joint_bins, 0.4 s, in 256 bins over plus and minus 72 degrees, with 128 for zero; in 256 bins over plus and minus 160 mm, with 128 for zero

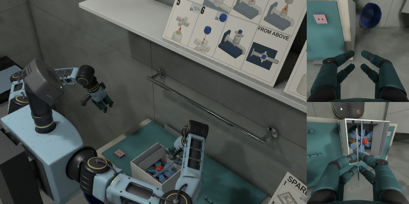R joints 75 78 -68 114 -72 79 126, 430 -248 198, 6 43 -90, -2 90 43, 0, tips 18 -7 130, 19 6 131, -19 7 131, -19 -6 131. L joints 65 67 -59 129 70 -92 -33, 447 235 180, 34 0 -94, 1 100 0, 14, tips 19 15 131, 19 -15 131, -19 -15 131, -19 15 131. Torso joints 681. Camera -334 -983 1264, 53 60 -60, 72 -69 -5

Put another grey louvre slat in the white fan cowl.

123 132 126 134 125 121 128 0 128 128 128 128 128 128 128 128 128 128 128 128 128 128 128 128 128 128 128 32 128 128 128 128 128 128 128 128 128 128 128 128 128
